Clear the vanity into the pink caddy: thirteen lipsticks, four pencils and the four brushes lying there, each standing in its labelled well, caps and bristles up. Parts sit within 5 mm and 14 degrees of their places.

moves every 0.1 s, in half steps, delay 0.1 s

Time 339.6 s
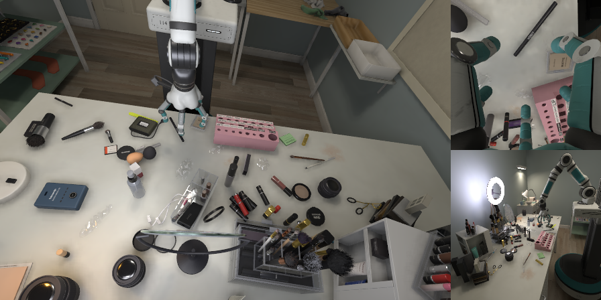C553 R488633380498599512596499528113t500435647i561480647m538552647r462552647l439480647e481483424

R599502532498480499500
R603502533496482499500
R604502531494482498500
R603502530491482496500
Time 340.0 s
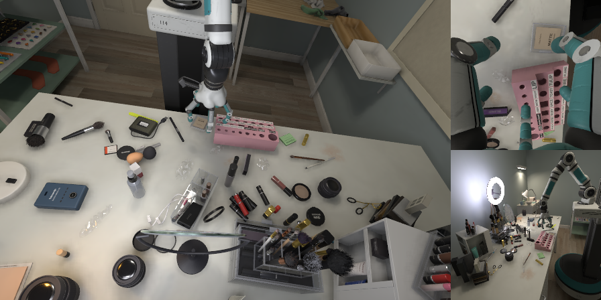C553 R509634386496599510591500541113t500435647i561480647m538552647r462552647l439480647e493483427

R596502529489484494500
R584500528490486493500
R565500524493490492500
R542500517495494494500
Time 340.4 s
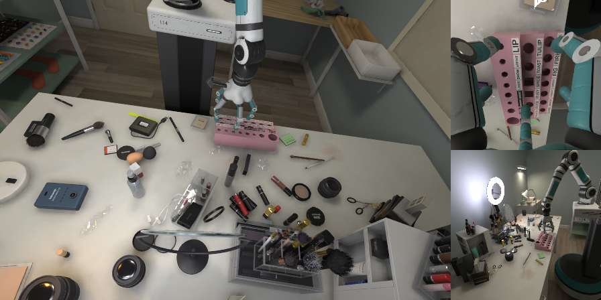C553 R531634392498600502585501552113t500435647i561480647m538552647r462552647l439480647e504483433

R520498510
R505498504
hold
hold
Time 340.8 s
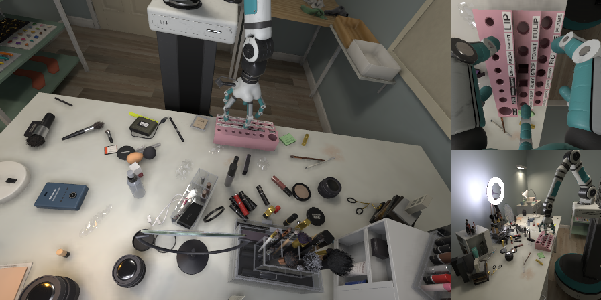C553 R537634395500600500584500555113t500435647i561480647m538552647r462552647l439480647e506483434

R506494512502502507500
R515490524505504516500
R518488529504508531500
R518484529498512546500
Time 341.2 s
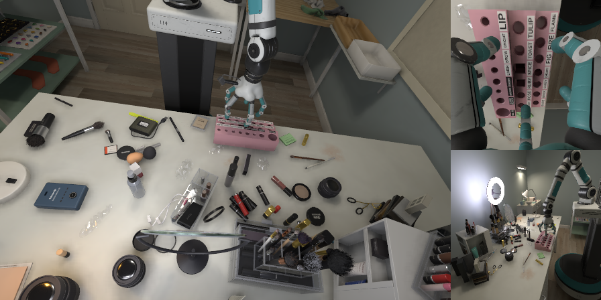C553 R539634397494600502585504553113t500435647i561480647m538552647r462552647l439480647e509483436

R514482528485512556500
R509482532471510561500
R507482540457502560500
R508484549447494557500
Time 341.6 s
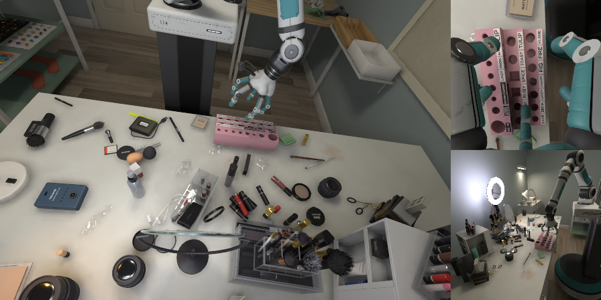C553 R541630403455589494579543543113t500435647i561480647m538552647r462552647l439480647e523489441

R513486555440484547500
R516488555437476537500
R516488545446478525500
R514490531462482511500
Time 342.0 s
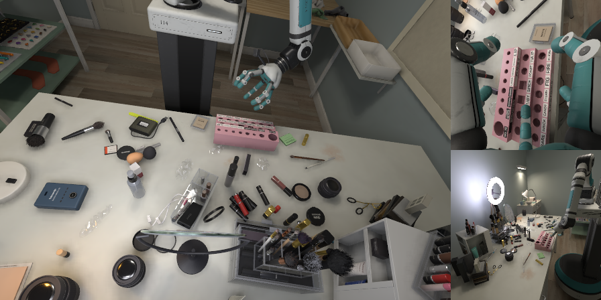C553 R543626413431556454553582521113t500435647i561480647m538552647r462552647l439480647e541500456

R506494515479488504500
hold
R498500499
hold
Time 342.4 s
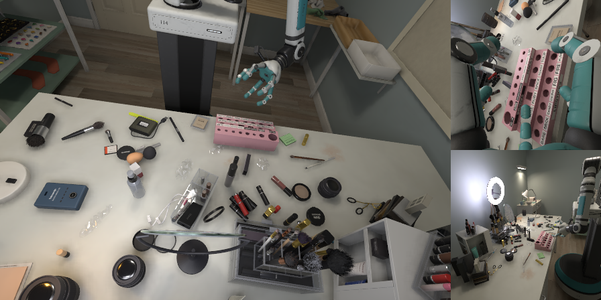C553 R546624417433542438547588509113t500435647i561480647m538552647r462552647l439480647e546505463

hold
hold
R498496489t500503500i498500500m498498500r502498500l503501500
R499494474501502498500t500507500i494502500m496495500r504495500l506502500
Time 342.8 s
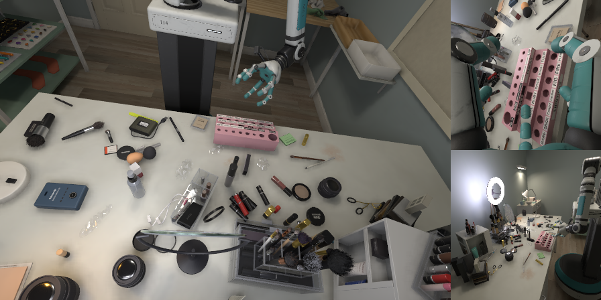C553 R546624416433542439547588510113t500435647i561480647m538552647r462552647l439480647e546505463

R498496463502512494500t500510500i491503500m494493500r506493500l509503500
R494496455503520490500t500509500i489503500m494491500r506491500l510504500
R493498447505530484500t500508500i489503500m494491500r507491500l511504500
R492498441504538478500t500509500i489503500m493491500r507491500l511504500
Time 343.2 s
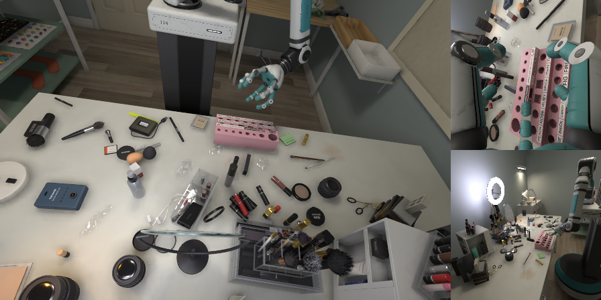C553 R545623408429547447552585506093t500446647i551483647m532544647r468544647l449483647e544504457

R491496436504542475500t500510500i489504500m493491500r507491500l511503500
R491494433503544472500t500511500i489504500m493490500r507490500l511503500
R489492432502544471500t500511500i489504500m493490500r507490500l511504500
R487490430502542471500t500511500i489504500m493490500r507490500l511504500
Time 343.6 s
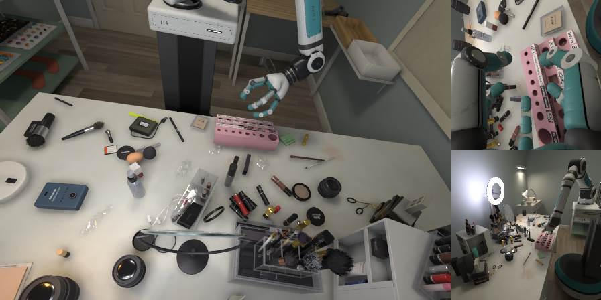C553 R544623394427563473567573488066t500458647i538488647m524533647r476533647l462487647e537502443

R486488429500540470500t500511500i489504500m493490500r507490500l511504500
R486488429497540470500t500511500l511503500
R485488431496540472500t500507499i494502499m496495499r504495499l506502499
R483488430495538474500t500502499r502497499
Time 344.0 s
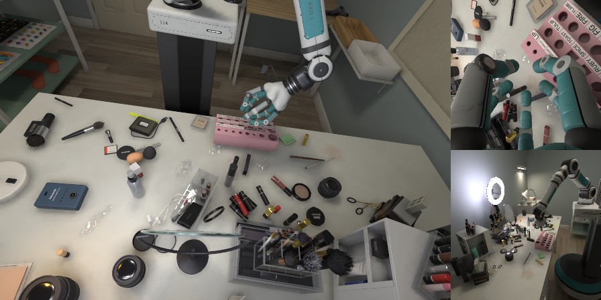C553 R541622378438578495574557465040t500472647i527492647m517523647r484523647l474492647e528501431

R480488430493538472500t500507497i489503496m493491496r507491496l509503496
R479490432490538473500t500501500i499500500m499499500r501499500l501500500
R478492433490538473500t500503499i496501498m498496498r502496498l504501498
R477494435489540474500t500509496i488504494m493490494r507490494l512504494
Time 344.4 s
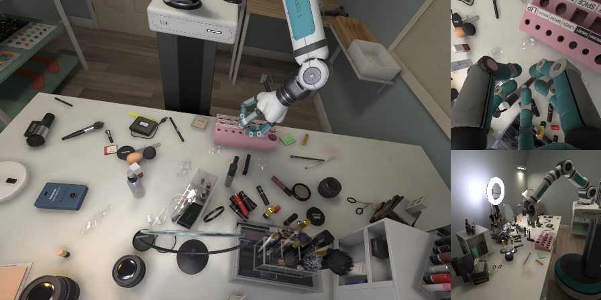C553 R538620361458591508569537438029t500476646i521493645m513518645r487518645l479493645e516500421

R477498435486542475500t500499501i502499501m501502501r498502501l498499501
R477502438485542474500
R478506443486544475500r495507504
R478510446487544478500t500498501l496499502
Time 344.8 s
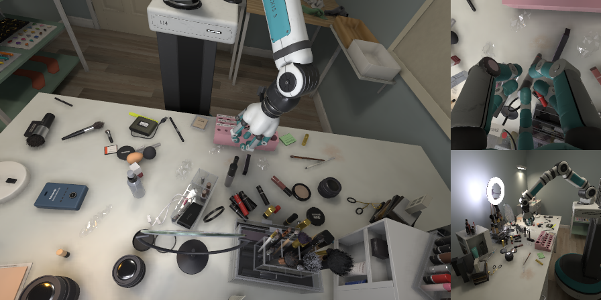C553 R534621348477597509553520417029t500477646i521493645m513518645r487518645l479493645e509500416

R479516452486542479500m501501501
R481516458486542482500
R484512465489536484500
R484508471491528488500
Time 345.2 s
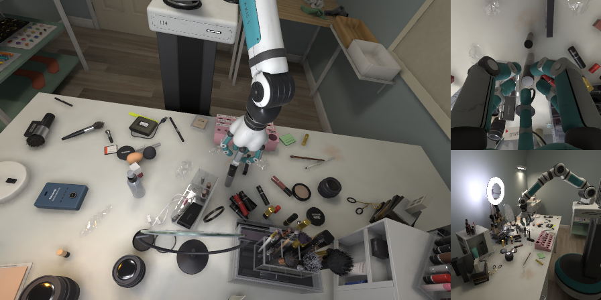C553 R530625337494600504525506403032t500476647i523492646m514520647r486519646l477492647e502502411

R487504478493522490500
R491502486495516494500
R492500494497508498500
hold
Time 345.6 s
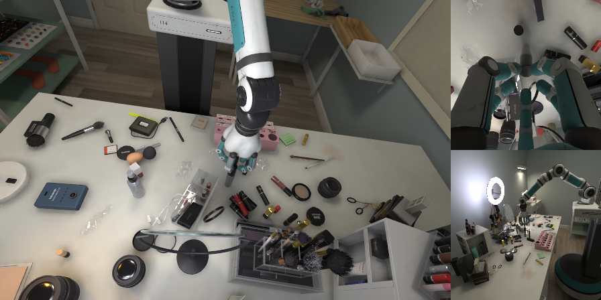C553 R528626332500600500510500400032t500476647i523492646m514520647r486519646l477492647e499503409

hold
hold
hold
R500520503
R502540501
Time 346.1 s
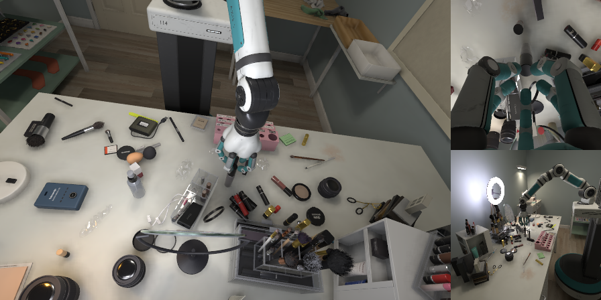C553 R528626332500600500510500400032t500476647i523492646m514520647r486519646l477492647e499503409

R502540501
R499526502
R498516503
R498508503
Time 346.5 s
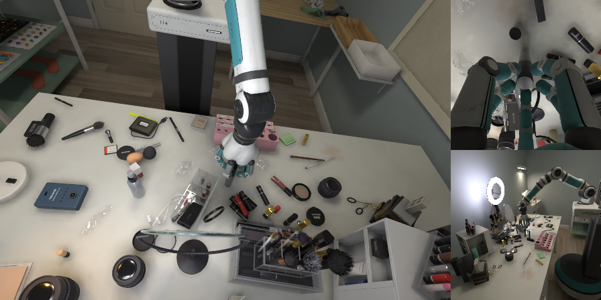C553 R529635332500600500510500400032t500476647i523492646m514520647r486519646l477492647e500507407

R499502502
hold
Rt500504500i498501500m498497500r502498500l503501500
Rt500505500i496501500m497496500r503496500l505502500
Rt500505500m497495500
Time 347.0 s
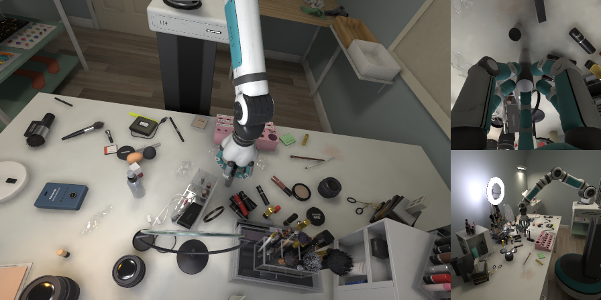C553 R529636332500600500510500400031t500476647i523492646m514519647r486519646l477493647e500508406

Rt500505500i496501500m497495500r503496500l505502500
Rt500505500i496502500m497495500r503496500l505502500
Rt500500499i498501500m499499499r503496500l500500499
Rt500503498i497501498m497496497r502497498l504501497
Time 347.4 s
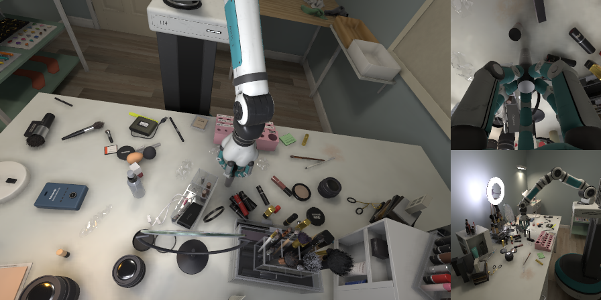C553 R529635332500600500510500400021t500482648i519494647m511515648r489515647l482494648e500508406

Rt500507496i493502495m494492494r505494495l509502495
Rt500511495i489504493m492489493r507491493l513504493
Ri489504494m492489493
Ri489503495r507491494
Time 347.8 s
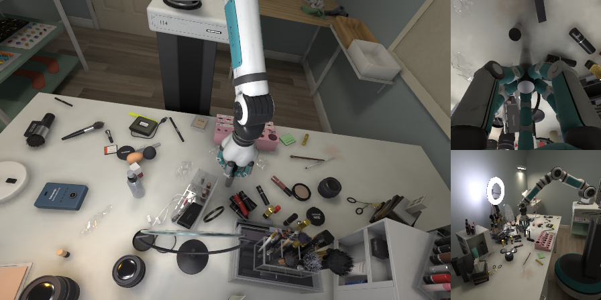C553 R529636332500600500510500400019t500482647i518494646m511514647r490514646l483495646e500508406

Rl512503494
hold
hold
R498492503
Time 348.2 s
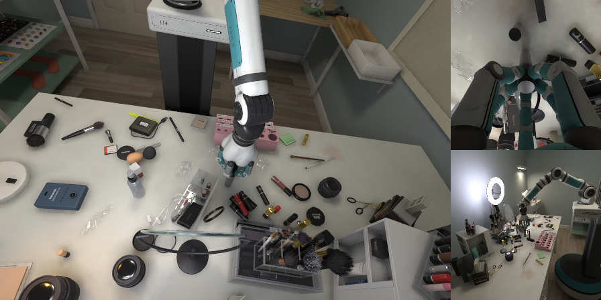C553 R529636332500600500510500400019t500482647i518494646m511514647r490514646l483495646e500508406

R495486504
R486486509
R477490518
R470494520
